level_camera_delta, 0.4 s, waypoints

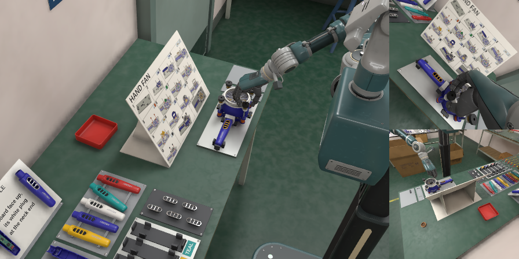R 245 1102 1211, 1 100 0, -99 1 13, 28, tips 15 25 125, 24 68 126, 6 68 125, -10 41 64, -22 40 57. Base. Camera 1963, 4 72 69, 100 -5 0

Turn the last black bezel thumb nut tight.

R499500502500450500500t500500500i500500500m500500500r500499502l500500501 B500501500
